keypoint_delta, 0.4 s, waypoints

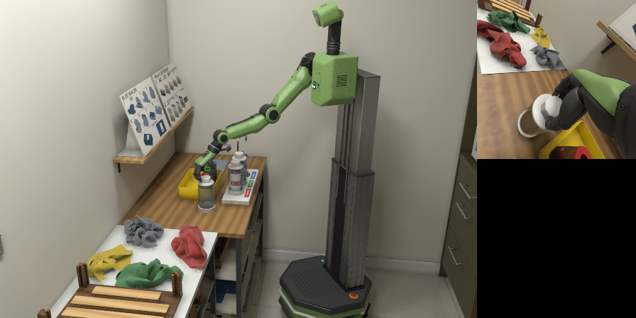R -174 968 2201, 0 100 0, -87 0 -50, 46, tips 15 11 124, 24 73 125, 6 70 126, -10 40 66. Base. Camera 1141, 0 37 93, 100 1 0

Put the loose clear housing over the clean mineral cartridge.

R500491500483500491518501510t503540490i498480495m499483493r500500496 B500500500
